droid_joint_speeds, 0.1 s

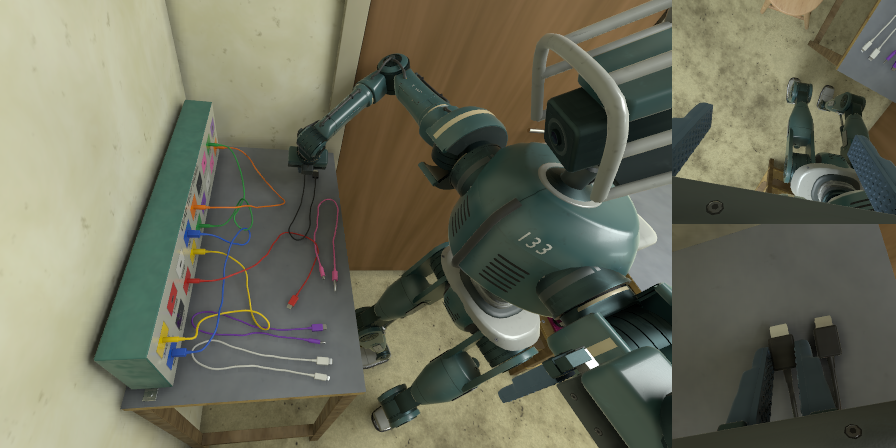R joints 78 94 -103 118 57 -88 137, 278 -533 35, -13 -46 -88, -96 29 -1, 19. L joints 158 52 -118 98 -47 112 -135, 340 279 445, 0 0 -100, 0 -100 0, 110. Torso joints 414. Base. Camera 560 215 740, -33 -56 -76, -93 34 15

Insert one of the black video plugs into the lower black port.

[0.15, -0.28, 0.30, 0.34, 0.01, -0.32, -0.30, 1.00, 0.01, 0.00, 0.00, 0.01, 0.00, 0.00, 0.01, 0.00, 0.000, 0.000, 0.000, 0.00]
